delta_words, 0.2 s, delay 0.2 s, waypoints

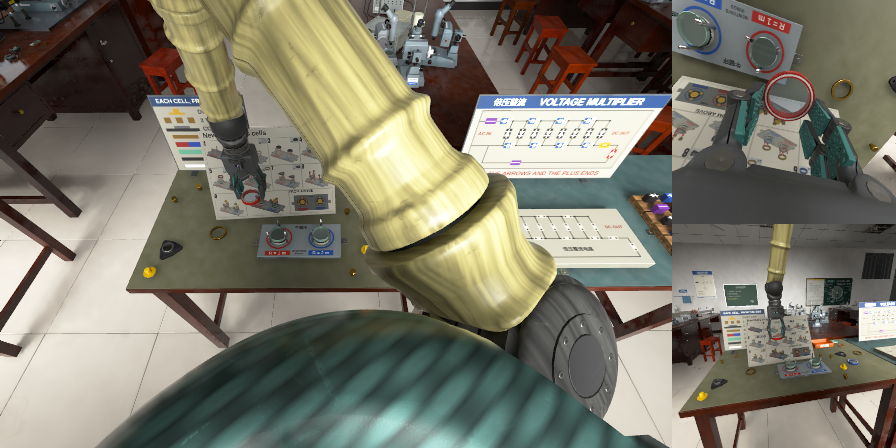R -249 648 603, 1 100 0, -100 1 -1, 55. Base. Head -38 54. Camera 832, 0 81 59, 100 0 0

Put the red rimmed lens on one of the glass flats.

R right 59 down 94 near 27 tipaway 0 close 8 B500500500
